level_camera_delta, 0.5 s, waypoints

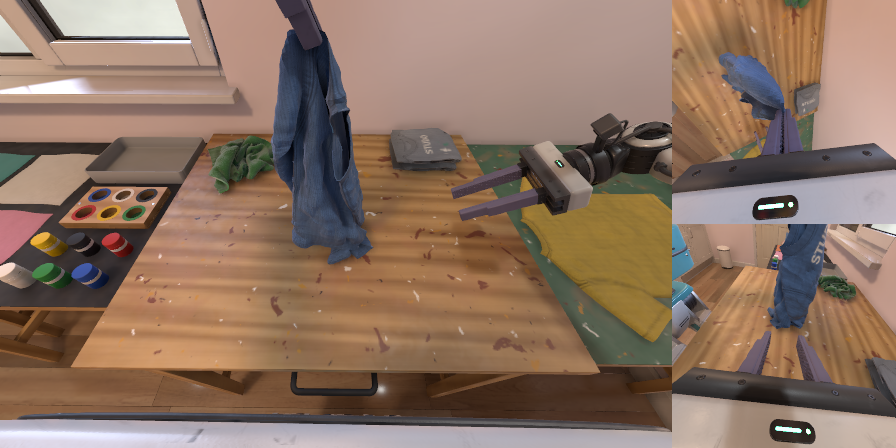R 249 342 336, -87 50 4, 4 0 100, 48. L -32 79 366, 34 85 40, 0 -42 91, 3. Base. Camera 1306, 0 77 63, 100 0 0

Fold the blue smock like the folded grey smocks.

R465498506504533507497 L504497533503491501502 B500500500
